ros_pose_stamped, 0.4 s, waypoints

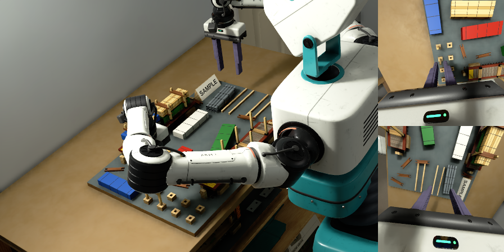R 532 -271 147, 0 0 -100, 100 3 0, 59. L 445 260 102, 0 0 -100, -6 -100 0, 18. Base. Camera -486 1152 1203, 53 -61 -58, -81 -56 -15
right_pose: {position: {x: 0.5315, y: -0.2709, z: 0.1469}, orientation: {x: -0.696, y: -0.718, z: -0.001, w: 0.001}}
right_gripper: {position: 0.0586}
left_pose: {position: {x: 0.4446, y: 0.2605, z: 0.1019}, orientation: {x: 1.000, y: -0.031, z: -0.001, w: 0.002}}
left_gripper: {position: 0.0179}
base: {forward: 0.0000, left: 0.0000, turn_left: 0.000}

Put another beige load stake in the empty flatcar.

right_pose: {position: {x: 0.5315, y: -0.2711, z: 0.1469}, orientation: {x: -0.696, y: -0.718, z: -0.001, w: 0.001}}
left_pose: {position: {x: 0.4451, y: 0.2622, z: 0.0805}, orientation: {x: 1.000, y: -0.031, z: 0.001, w: 0.000}}
